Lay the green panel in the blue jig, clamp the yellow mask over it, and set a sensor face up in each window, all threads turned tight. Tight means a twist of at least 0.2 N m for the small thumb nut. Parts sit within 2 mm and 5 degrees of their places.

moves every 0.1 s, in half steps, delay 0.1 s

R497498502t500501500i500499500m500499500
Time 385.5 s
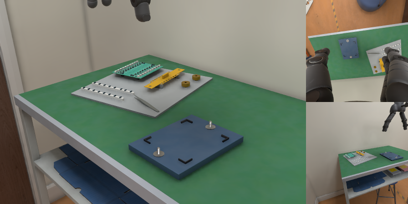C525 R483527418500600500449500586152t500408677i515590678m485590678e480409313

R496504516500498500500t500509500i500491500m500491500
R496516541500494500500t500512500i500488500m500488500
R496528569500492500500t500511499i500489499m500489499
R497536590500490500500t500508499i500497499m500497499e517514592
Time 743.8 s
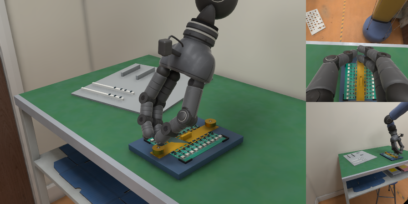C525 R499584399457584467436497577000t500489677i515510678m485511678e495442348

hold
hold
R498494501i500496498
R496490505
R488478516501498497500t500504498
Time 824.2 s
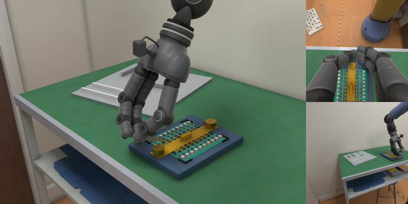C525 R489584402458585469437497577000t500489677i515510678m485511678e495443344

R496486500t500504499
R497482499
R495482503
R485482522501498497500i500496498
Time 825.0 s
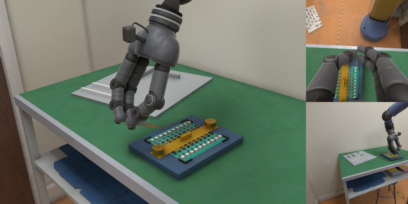C525 R484579411461587469434498576000t500489677i515509678m485511678e494440348

R440498600511488491500e492506565
R442498599511488491500e489504569
R442498599511488491500
R440498600511488491500
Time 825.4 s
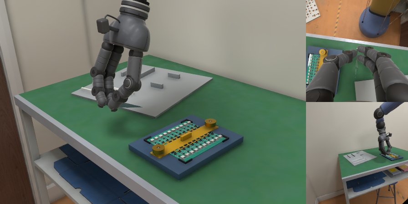C525 R472579431470591472428498569000t500489677i515509678m485511678e492439362

R441500597511490491500
R448514589511490491500e483514570
R456530575511490491500e485520565
R472544547
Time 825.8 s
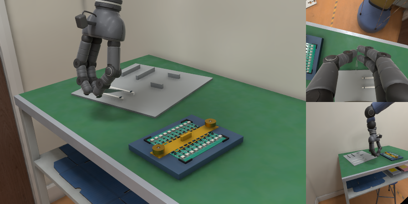C525 R461581451478595476422498563000t500489677i515509678m485511678e488441377

R488546519503498498500
R497530502
hold
R497498499502500499500
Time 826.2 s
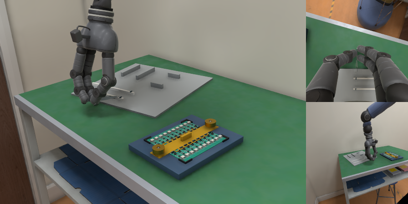C525 R458589458481596478420498560000t500489677i515509678m485511678e488446384

hold
hold
hold
hold
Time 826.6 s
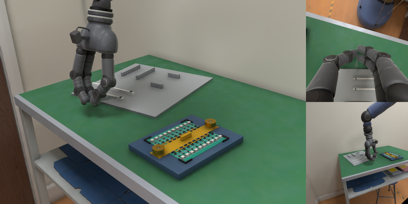C525 R458589458481596479420498560000t500489677i515509678m485511678e488446384

hold
R501500502
R503502505
R503502505
R500502504
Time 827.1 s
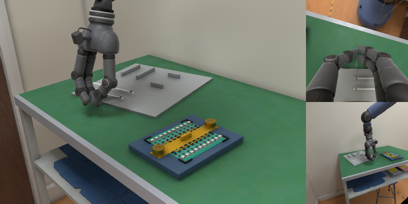C525 R458590458481596479420498560000t500489677i515509678m485511678e488447384

R499502503
R499504503
R498502501
hold
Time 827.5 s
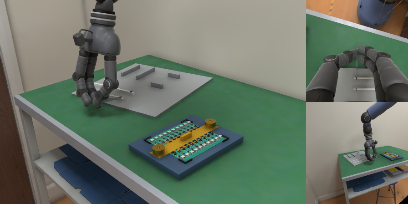C525 R459591459481596479420498560000t500489677i515509678m485511678e488448385

hold
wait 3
Rt500505498i500497499
hold
hold
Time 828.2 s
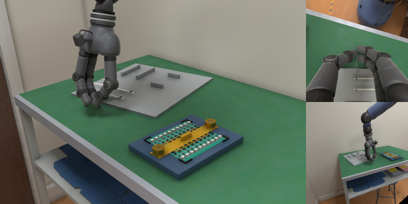C525 R459591459481596479420498560000t500489677i515510678m485511678e488448385

Rt500509496i500494497m500494497
Rt500514494i500490496m500490496
Rt500516492i500487495m500488495
hold
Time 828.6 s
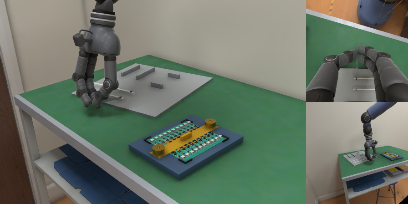C525 R459591459481596479420498560000t500491677i515510678m485511678e488448385

Rm500488495
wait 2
R498494501
R498492501
R498486501
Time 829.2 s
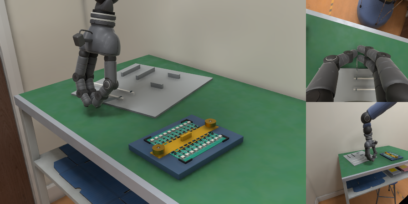C525 R459591459481596479420498560000t500491677i515509678m485511678e488447385

R497468499
R500448496e496464489
R509436476498504501500
R521438453495506503500
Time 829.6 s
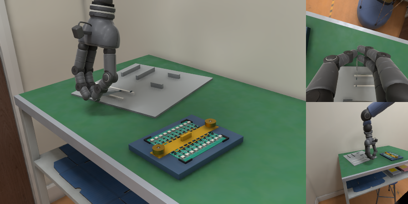C525 R459585458481596479420498560000t500491677i515509678m485511678e487443383

R533460430492510507500
R541482416491512508500
R544498409491512508500e515498438
R546498408490510506500e513498439
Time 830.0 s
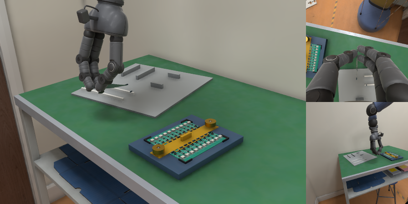C525 R467577442476594476425497566000t500491677i515509678m485511678e491438366

R543496410490510506500e512504442
R542496409491512508500e511506440
R543498408491512508500e508500442
R545498407491512508500
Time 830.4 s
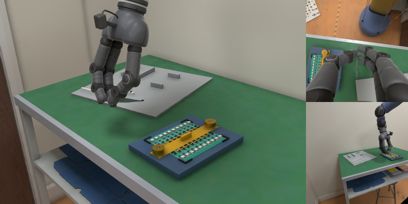C525 R476577423468591473431498572000t500491677i515509678m485511678e493437352

R544498409491510508500
R545498411491510508500
R541504416491510505500
R535510426491510505500e503510470
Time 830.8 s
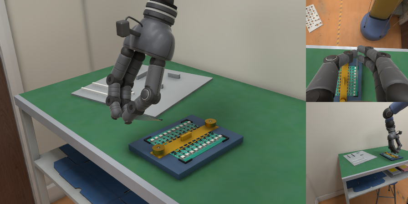C525 R486577404461587470437498578000t500491677i515509678m485511678e494438339

R524522449493506504500
R513528474497502502500
R502520492
hold
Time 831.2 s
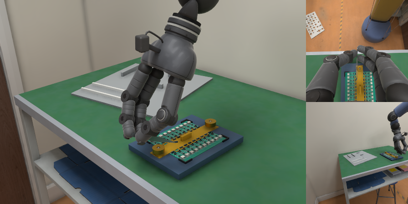C525 R491581394457585469440499580000t500491677i515509678m485511678e495441337

hold
hold
hold
hold
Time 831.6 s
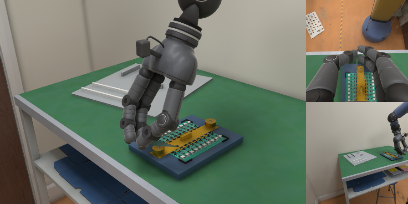C525 R491582394458585469440499580000t500491677i515509678m485511678e495441337

hold
R497502499
R496506498
R496506498
R496504500
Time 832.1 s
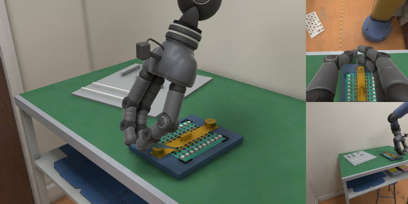C525 R491584393458585469440499580000t500491677i515509678m485511678e495442337

hold
hold
R499496503
hold
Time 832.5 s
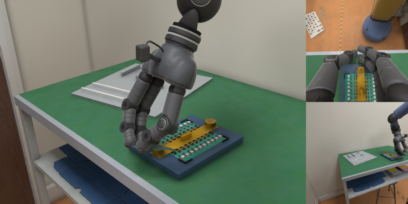C525 R491584394458585469440499580000t500491677i515509678m485511678e495443337

hold
R498498501t500514493i500487494
hold
hold
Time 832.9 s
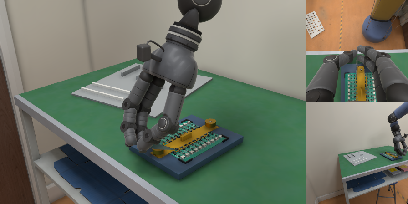C525 R491584394458585469440499580000t500491677i515509678m485511678e495443337

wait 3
Rt500511495i500490495m500491496
Rt500509496i500491496m500493497
Rt500508497i500493497m500494498
Rt500507497i500494497m500495498
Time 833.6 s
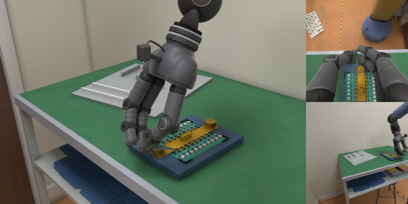C525 R491584394458585469440499580000t500490677i515509678m485511678e495443337

Rt500506498i500494498
Rt500505498i500495498m500496499
hold
Rt500505498
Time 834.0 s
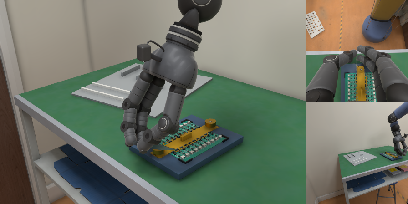C525 R491584394458585469440499580000t500490677i515510678m485511678e495443337

Ri500495498
hold
Rt500504498
Ri500496498
Rm500496498
R497496499
R497492499m500497499
R497488499
R497486502
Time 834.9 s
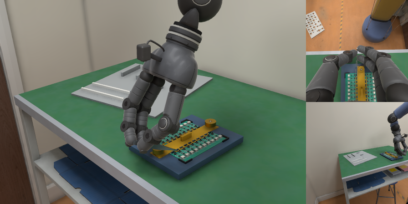C525 R491584394458585469440499580000t500489677i515510678m485511678e495442337

R497484502
R496482505
R490482522502498499500
R481484543502496496500e498492532
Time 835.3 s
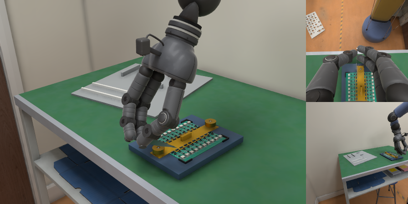C525 R491581394458585469440499580000t500489677i515509678m485511678e495441336

R473488569504494495500e498494548
R466492585506492494500e498500559
R462496594507490492500
R462498597507490492500
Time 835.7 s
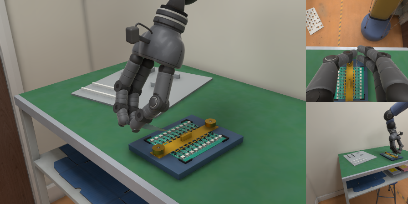C525 R486579407461587470437499578000t500489677i515509678m485511678e494439345

R462496597508490493500
R462496597508490493500e490504571
R460496598509490492500e487502573
R460498598509490492500e486504571
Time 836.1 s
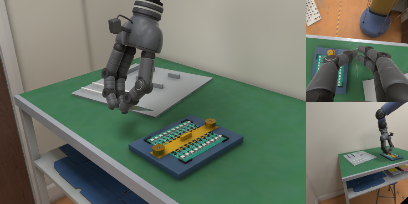C525 R479579427469590471431499573000t500489677i515509678m485511678e493440359

R462498597510490494500e485504569
R462498597509490495500e482506573
R462498597508490493500
R460502595509490492500
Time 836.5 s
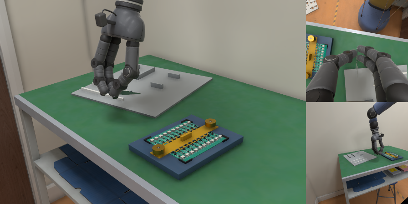C525 R471579448475593474426498567000t500489677i515509678m485511678e489439375

R467516582510490494500i500497499m500495498
R473534565509492495500
R484546537e493534539
R493542516503498498500
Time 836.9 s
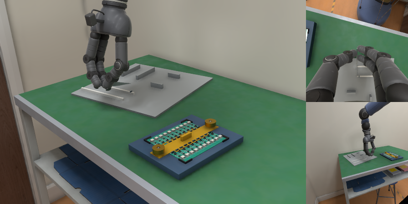C525 R465583465480596478421498562000t500489677i515510678m485511678e485443388

R497524502
R497508499
hold
hold
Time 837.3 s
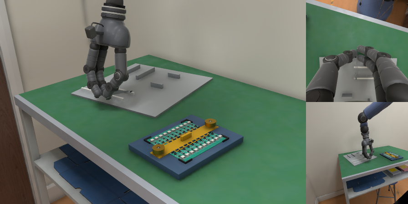C525 R464589467481596479421498561000t500489677i515510678m485511678e485447391

hold
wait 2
R499498503
R501500506
R501502509
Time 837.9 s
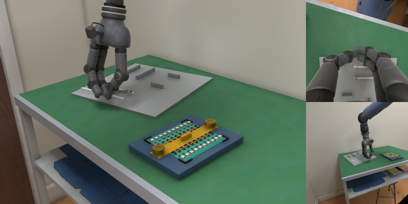C525 R465589467481596479421498561000t500489677i515510678m485511678e485447391

hold
R499502503
R498504501
R498504501
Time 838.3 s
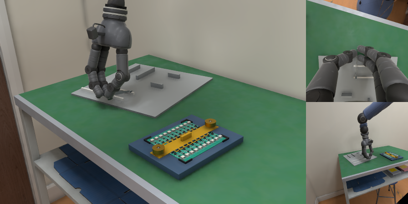C525 R465591468481596479421498561000t500489677i515510678m485511678e485448392

hold
hold
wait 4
Rt500508497i500494498m500493497
Rt500513494i500491496m500489495
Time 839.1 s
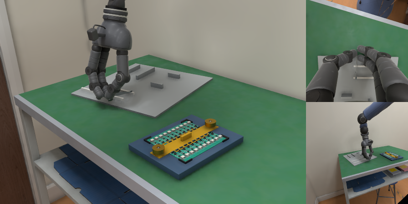C525 R465591468481596479421498561000t500489677i515510678m485511678e485448392

Rt500516492i500488495m500488494
Rt500515493
hold
hold
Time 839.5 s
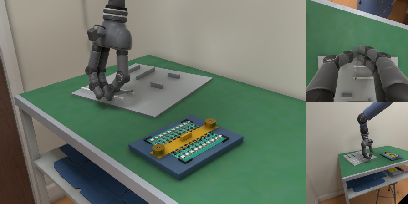C525 R465591468481596479421498561000t500490676i515510678m485510677e485448392

R497496499
R497494499
R498492501
R498486501
R497468499
R499450494
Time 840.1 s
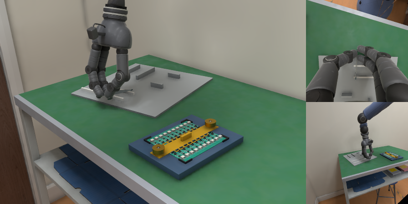C525 R465589468481596479421498561000t500490676i515510678m485510677e485446391

R505438476497504502500
R513438451493506504500e506462459
R520458428491510505500e513472446
R525482411490512506500e519490438
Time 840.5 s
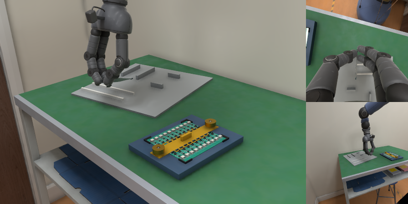C525 R467578463480595478422498563000t500490676i515510678m485510677e486440385

R528496405491512508500e522502434
R530498404491510508500e520502435
R528498405491510508500e518504436
R527498403490512506500e517506437
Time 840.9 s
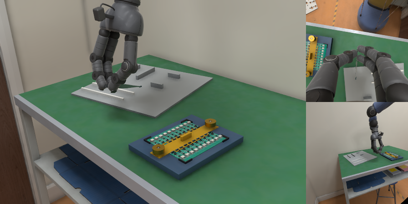C525 R473576444473593474428498569000t500490676i515510678m485510677e490438371

R527498403490512506500e514506436
R527498403491510508500e511504440
R528496405491510508500
R529496407491512508500
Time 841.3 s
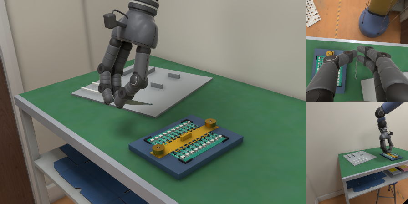C525 R479577423466590471433499575000t500490676i515510678m485510677e493438355

R525504411491512508500
R522510422492508507500e506512462
R515522447493506504500e504516484
R505528474
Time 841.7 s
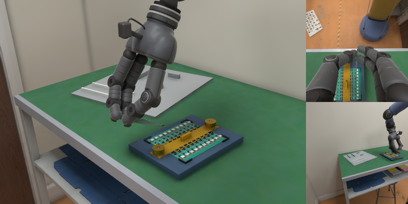C525 R484578404459586469440500580000t500490676i515510678m485510677e494440342

R499520491
hold
hold
hold
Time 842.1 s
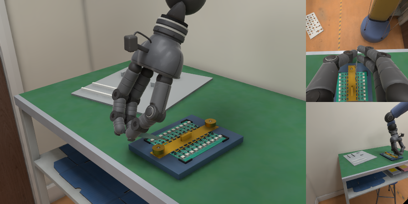C525 R486582401458585468441500581000t500490676i515510678m485510677e495442342

R497498499
hold
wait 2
R494502501
R492508502
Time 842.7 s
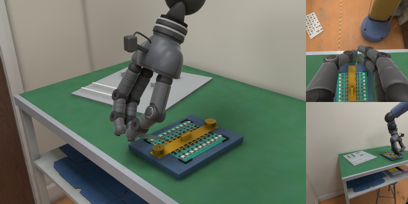C525 R486582401458585468441501580000t500490676i515510678m485510677e495442342

R494506501
hold
R497500499
R497502499
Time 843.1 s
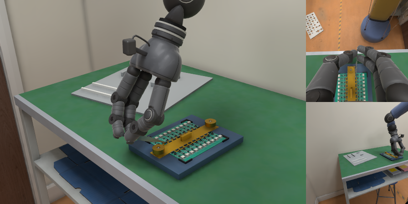C525 R485583401458585468441501580000t500490676i515510678m485510677e495443342

R498502501
hold
hold
hold
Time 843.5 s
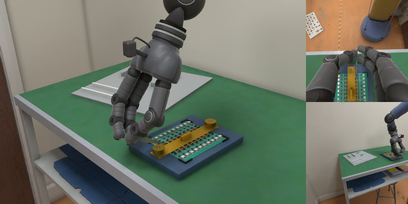C525 R485584401458585468441501580000t500490676i515510678m485510677e495444342

R498496501
hold
Ri500487494m500489496
hold
R497498502
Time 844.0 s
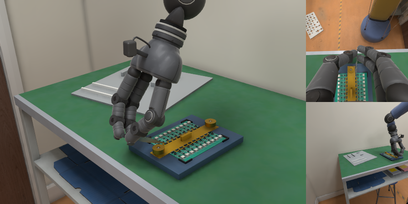C525 R485584401458585468441501580000t500490676i515510678m485510677e495444342

hold
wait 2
Rt500511495i500490496m500492497
Rt500509496i500492496m500493497
Rt500508497i500493497m500495498
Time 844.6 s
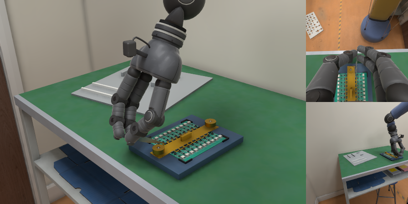C525 R485584401458585468441501580000t500490676i515509678m485510678e495444342

Rt500507498i500494498
Rt500506498m500496499
Rt500506498i500495498
Rt500505498m500497499
